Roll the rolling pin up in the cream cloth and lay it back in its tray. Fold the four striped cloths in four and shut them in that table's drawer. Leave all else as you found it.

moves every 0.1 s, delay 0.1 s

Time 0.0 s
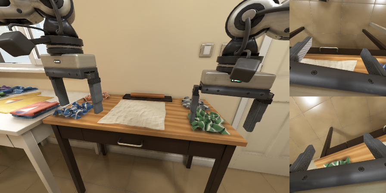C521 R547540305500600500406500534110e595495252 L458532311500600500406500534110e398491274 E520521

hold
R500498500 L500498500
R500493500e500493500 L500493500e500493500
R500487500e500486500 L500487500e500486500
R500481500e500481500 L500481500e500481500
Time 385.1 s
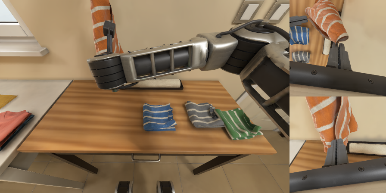C546 R467547345473534590596499529002e553522307 L468495364500596529501471596002e455485291 E500546

hold
hold
hold
hold
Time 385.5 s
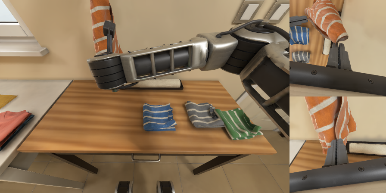C546 R467547345473534590596499529002e553522307 L468495364500596529501471596002e455485291 E500546

hold
hold
hold
hold
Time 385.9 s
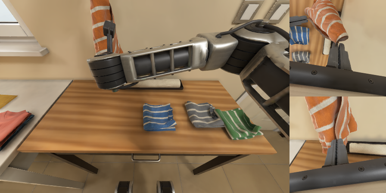C546 R467547345473534590596499529002e553522307 L468495364500596529501471596002e455485291 E500546

hold
hold
hold
hold
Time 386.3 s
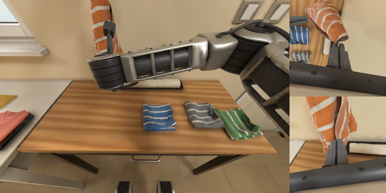C546 R467547345473534590596499529002e553522307 L468495364500596529501471596002e455485291 E500546

hold
hold
hold
hold
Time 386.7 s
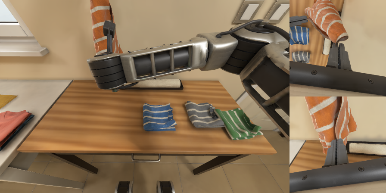C546 R467547345473534590596499529002e553522307 L468495364500596529501471596002e455485291 E500546

hold
hold
R501500499499499499500 L498500500500503501500e493497499
R501501499498497499500 L496501500500506503500e487494497
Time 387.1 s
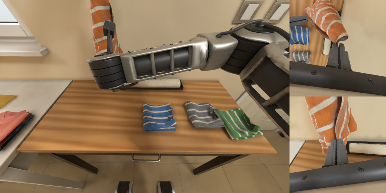C546 R467547345473534590596499529002e553522307 L468495364500596529502471596002e455485291 E500546

R501501500497496498500 L495500499500509503500e485493497
R502501500497495498500 L495501499500510503500e487495497
R503501499497495498500 L493501499500511504500e487496497
R503501499497494498500 L493501499500513504500
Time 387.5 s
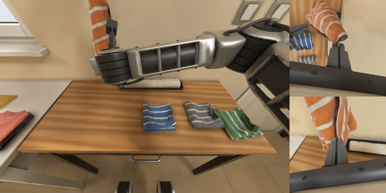C546 R468547344468539586593497536002e558521307 L466496363499596529519472594002e448482289 E500546

R502501499496494498500 L493501498500514504500
R503501499496494498500 L492502498500514505500
R503501498496493497500 L491502499500515506500
R504502498496492497500 L491502499500516506500
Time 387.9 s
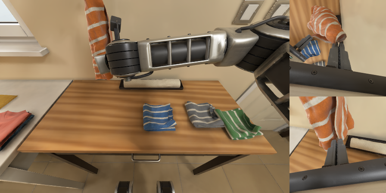C546 R470548344462545581590497544002e562521307 L463496363499596529538474589002e443481289 E500546

R503502498496492497500 L491502498499516505500
R503501499496492497500 L491502498499517505500
R504501499495493497500 L490503498500517506500
R504501499495493497500 L490503498500517506500
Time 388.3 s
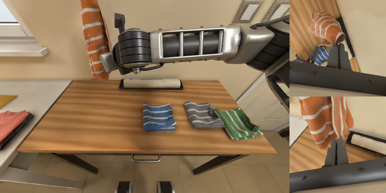C546 R471549343455552573583496555002e567520306 L459498362498596528562479576002e439481288 E500546

R504501499496493496500 L490502498500517506500
R504502498496492496500 L490502499500516506500
R504502498497493496500 L491503499500516506500
R504501499497493496500 L491503498499516505500
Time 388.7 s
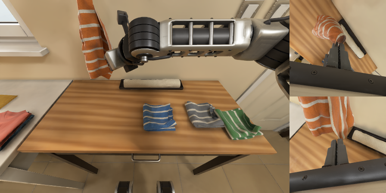C546 R473549342450559564576495564002e572518305 L454499361496596529581486557002e433480286 E500546

R504500499497493496500 L490503497499515505500
R505500499497494496500e506492497 L490504498500515505500
R505499499497494495500 L490504498500516505500
R505499499497493494500 L489505497499516505500
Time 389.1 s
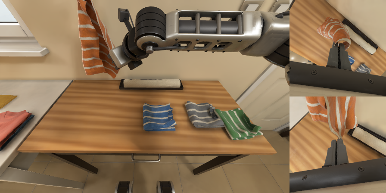C546 R475549342448565556569493572002e575516304 L450501360496596529593493536002e427480285 E500546

R506499499496493494500 L488506497499516506500
R507498500496494494500 L488506497499516506500
R506497500497494493500 L488506496499516506500
R506496500497493492500 L488506496499516505500e488500494
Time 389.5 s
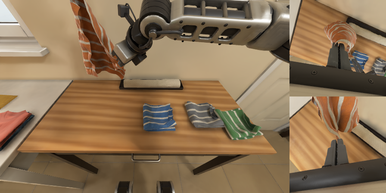C546 R478549342450572547561491579002e576514303 L445503359494596529599502512002e422481284 E500546

R506496499497493492500 L488507496499516505500
R506497500497494492500 L489507496499516506500
R506497501498494492500 L488507496499516506500
R506495501498494492500 L489507496499516505500
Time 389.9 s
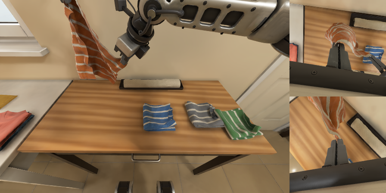C546 R480547342455580539551488585002e575511302 L439506357493595529599511487002e416482281 E500546

R505495500498494492500 L489508496499516505500
R504495500498494492500 L489508496499516506500
R504495501499495492500 L490508496499515505500
R504495501499495492500 L491508496498515505500
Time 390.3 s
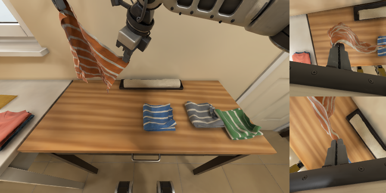C546 R483544342462587532541484590002e571508302 L434510355492595529590519461002e408484279 E500546

R503495501500494492500 L491509496498515505500
R502495502500495492500 L491510495499515505500
R502494501500495492500 L491510495499516506500
R502492502501495491500 L491511495499517506500
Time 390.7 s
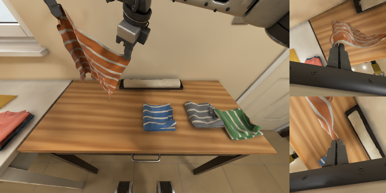C546 R484542343470591529532481593002e568506302 L430514353492595529578524443002e405486278 E500546

R503491502501495491500 L492512494498517505500
R502491502501495491500 L492513494498516505500
R502491502501495491500 L492513494498516506500
R503491503501495490500 L492513494498516506500e490504493
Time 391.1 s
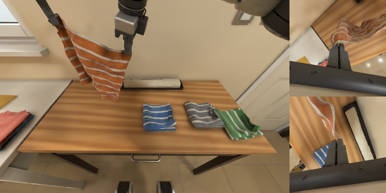C546 R485538343482594529520475595002e560501301 L426520351490595529556529422002e398490275 E500546

R503490503501495491500 L493513494498516505500
R502490502501495491500 L493512494499515505500
R501491502501495492500 L493511495499514505500
R501492502501496493500 L494511495498513504500
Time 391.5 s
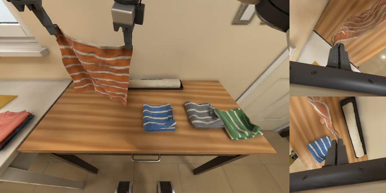C546 R486534344491595529510472595002e556498300 L423525348490595529536531412002e395492273 E500546

R502493502501497493500 L495510495498511504500
R502493502501497494500 L495509496499510504500
R502494501500497495500 L496507497499508503500
R501496501500498496500 L497505498499506502500
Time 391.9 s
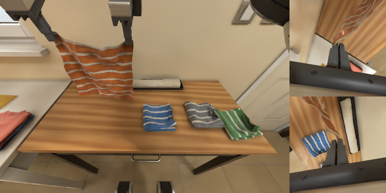C546 R486531345499595530502470595002e551496299 L421529346489595529519530407002e391495271 E500546

L498503499500504501500
hold
hold
hold
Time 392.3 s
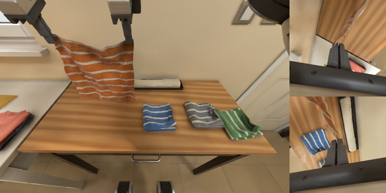C546 R487530345501595530500470595002e549495298 L420530346489595529514530406002e390496270 E500546

hold
hold
hold
hold
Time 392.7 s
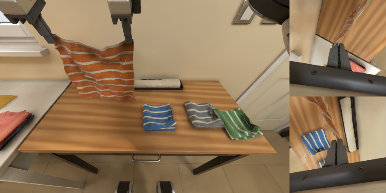C546 R487530345501595530501470595002e549495298 L420530346489595529514530406002e390496270 E500546

hold
hold
hold
hold
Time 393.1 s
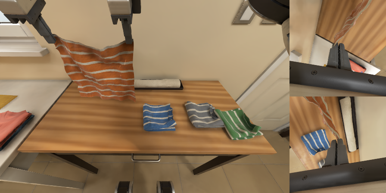C546 R487530345501595530501470595002e549495298 L420530346489595529514530406002e390496270 E500546

hold
hold
hold
hold
